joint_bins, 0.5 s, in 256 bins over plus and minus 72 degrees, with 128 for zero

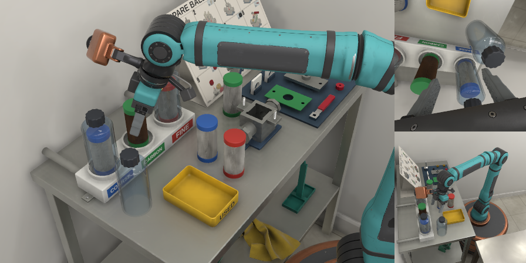R joints -42 -9 98 0 71 0, 488 390 1070, 24 22 -95, -67 74 1, 74. Camera -322 812 1815, 61 -44 -66, -60 -80 -2

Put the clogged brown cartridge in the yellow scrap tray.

141 119 144 128 88 128 184
